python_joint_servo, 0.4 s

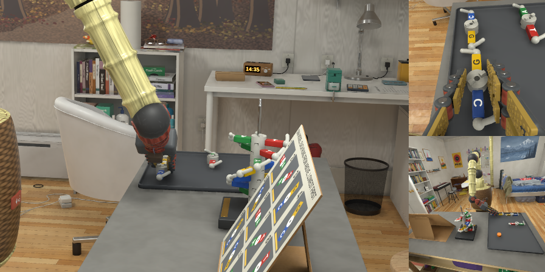R joints 0 5 88 59 72 60 33, 505 227 48, 0 82 -58, 100 0 -1, 30. Torso joints 295. Camera 696 -1428 527, -5 97 -24, 100 6 3
arm.servo_j([0.001, 0.082, 1.541, 1.029, 1.251, 1.040, 0.582])
arm.gripper.move(0.030)
torso.move(0.295)

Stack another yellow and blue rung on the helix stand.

arm.servo_j([0.028, -0.050, 1.434, 1.131, 1.178, 1.083, 0.730])
arm.gripper.move(0.000)
